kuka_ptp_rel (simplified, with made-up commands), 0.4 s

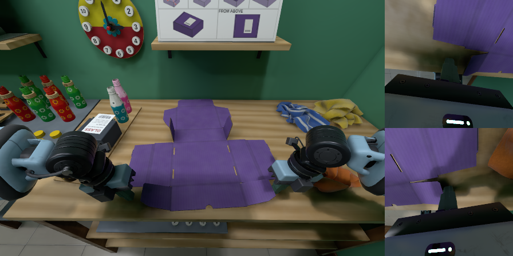R joints 110 64 -90 122 85 -77 55, 424 -257 797, -1 15 -99, 5 -99 -15, 0. L joints 119 57 -100 129 -95 68 -104, 399 185 809, 1 -24 -97, 6 -97 24, 0. Torso joints 344. Base. Head 0 43. Camera 218 0 1250, 73 0 -68, 0 -100 0

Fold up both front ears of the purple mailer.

R: PTP_REL {A1 -0.28, A2 -3.70, A3 0.10, A4 0.52, A5 -1.19, A6 -0.35, A7 4.33}
L: PTP_REL {A1 -0.26, A2 -1.00, A3 0.07, A4 -0.14, A5 -0.43, A6 -0.05, A7 0.95}
